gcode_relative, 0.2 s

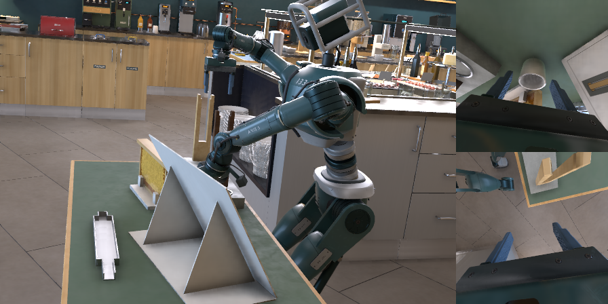R 359 -269 285, -1 0 -100, 99 17 -1, 82. L 434 306 49, 31 -25 -92, 63 78 0, 76. Base. Camera 523 1796 598, -10 -96 -26, -99 8 9

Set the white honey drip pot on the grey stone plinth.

T2 G91 G1 X3.4 Y-2.2 Z-15.4
